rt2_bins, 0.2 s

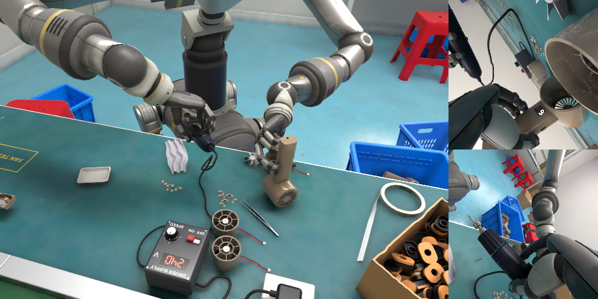R 528 -278 878, 32 7 -94, -5 100 6, 11, tips 12 23 106, 19 62 105, 3 31 52, -13 58 102, -23 55 91. L 673 -149 847, 98 -9 -19, 9 100 -2, 26, tips 13 -18 105, 21 -57 106, 4 -57 105, -8 -36 47, -18 -35 43. Camera 1040 -505 1316, -65 38 -65, 50 87 2

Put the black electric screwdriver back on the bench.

0 122 129 110 123 153 116 255 128 128 128 128 128 128 128 128 128 128 128 128 128 128 128 128 128 128 128 128 128 218 128 128 128 128 128 128 128 128 128 128 128 128 128 128 128
